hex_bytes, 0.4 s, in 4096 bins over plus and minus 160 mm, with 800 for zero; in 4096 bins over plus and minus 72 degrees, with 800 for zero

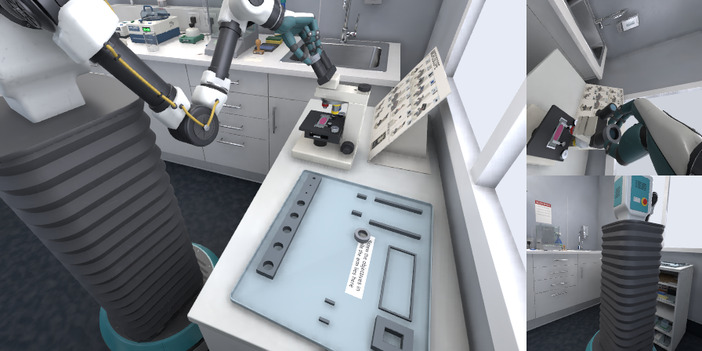R 125 238 777, 56 80 -21, 58 -20 79, 26, tips 15 29 123, 24 68 125, 6 71 124, -10 43 55, -22 42 51. Base. Camera 1382, -2 65 76, 100 3 0

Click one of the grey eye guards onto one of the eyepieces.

7E282470F8008057FDE218008008008008008008008008008008008008008008008027F87FE
